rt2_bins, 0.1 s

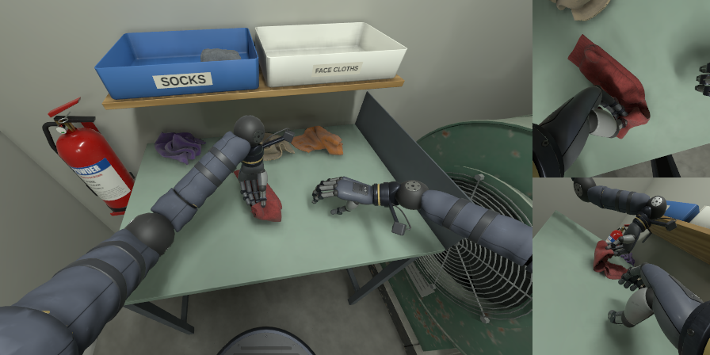R 497 -178 853, 17 47 -87, 28 82 50, 56, tips 15 11 124, 21 82 125, 4 82 125, -12 83 122, -27 85 109. L 491 8 876, -68 -20 -71, -68 -20 71, 0, tips 13 -42 123, 20 -54 125, 5 -55 125, -13 -48 122, -27 -50 110. Base. Head 0 49. Camera 128 0 1399, 66 0 -75, 0 -100 0

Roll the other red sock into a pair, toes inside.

0 128 128 128 128 128 128 107 128 128 128 128 128 128 128 128 128 128 128 128 128 128 128 128 128 128 125 137 128 255 128 128 128 128 128 128 128 128 128 128 128 128 128 128 128 128 128 128 128 128
